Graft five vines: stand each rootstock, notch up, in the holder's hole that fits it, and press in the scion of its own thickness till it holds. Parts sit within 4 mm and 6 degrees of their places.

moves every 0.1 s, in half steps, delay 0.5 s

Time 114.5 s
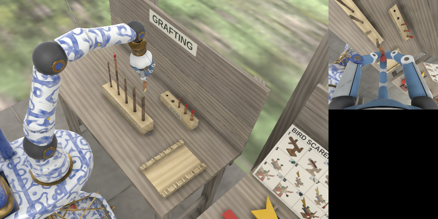C552 R489734480513598514587496452010t500487646i511506646m489506646e425658417

hold
hold
R500508496
R500518492500498500500
R500520494
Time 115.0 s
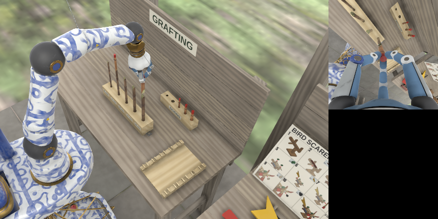C552 R488735479512598514587496452010t500487646i511506646m489506646e423657415

R500520498
R500522500
R500522500
R498522500
R498520500i478486484m521486484
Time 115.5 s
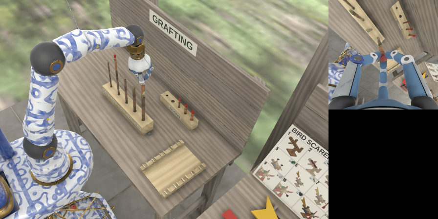C552 R488737478512598514588496452010t500487646i511506646m489506646e424657415

R500522500
R500520500
R500514500
R500514500500500502500
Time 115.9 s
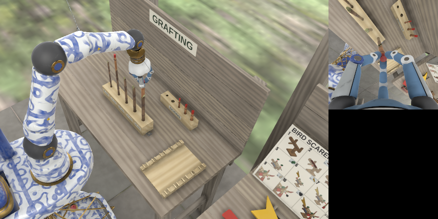C552 R488742478512598514588496452010t500487646i511506646m489506646e424657416

hold
hold
R500500500
R502488500
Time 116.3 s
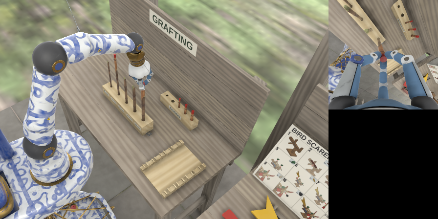C552 R488745478512598514588496452010t500487646i511506646m489506646e425658417

R502484502
R500484500
hold
hold
